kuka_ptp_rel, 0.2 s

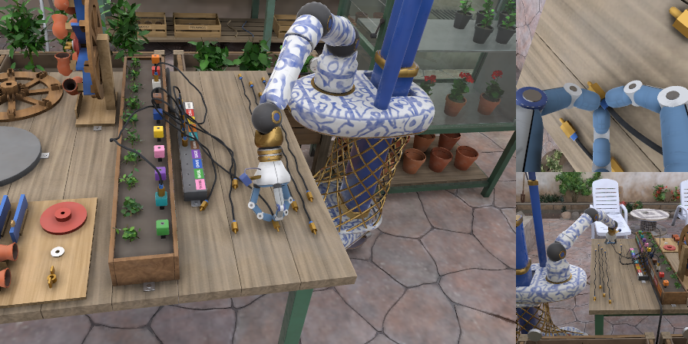R joints -47 57 7 66 31 35 114, 425 603 29, -3 57 -82, 5 -82 -57, 9, tips 0 -11 131, 12 6 133, -12 6 133. Torso joints 492. Base. Camera 699 1331 805, -22 -74 -63, -97 21 9

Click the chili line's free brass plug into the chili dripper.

PTP_REL {A1 -6.25, A2 1.82, A3 -8.56, A4 -10.96, A5 -5.83, A6 13.10, A7 11.42}
GRIP(0.0)
